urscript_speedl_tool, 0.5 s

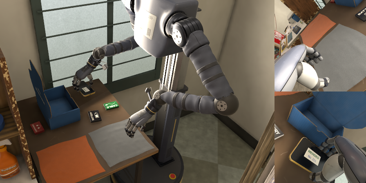R -247 1004 1314, -3 100 2, -81 -2 -59, 68, tips 15 5 124, 21 87 125, 4 88 125, -13 83 122, -27 84 109. L 59 995 972, -1 100 -4, 93 2 37, 50, tips 15 -14 124, 21 -79 126, 4 -79 126, -12 -80 122, -27 -82 109. Base. Camera 1086, 4 61 79, 100 -7 0

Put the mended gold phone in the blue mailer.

speedl(in_tool([0.044, 0.199, -0.096, 0.00, -0.01, 0.08]), a=5) # right
rq_move(114) # right
set_thumb([-0.005, 0.001, -0.002]) # right
set_index([0.000, 0.000, 0.000]) # right
set_middle([0.000, 0.000, 0.000]) # right
set_ring([0.000, 0.000, 0.000]) # right
set_little([0.000, 0.000, 0.000]) # right
speedl(in_tool([0.000, 0.000, 0.000, 0.00, 0.00, 0.00]), a=5) # left
rq_move(122) # left
set_thumb([0.000, 0.000, 0.000]) # left
set_index([0.000, 0.000, 0.000]) # left
set_middle([0.000, 0.000, 0.000]) # left
set_ring([0.000, 0.000, 0.000]) # left
set_little([0.000, 0.000, 0.000]) # left
set_base([0.000, 0.000, 0.000])
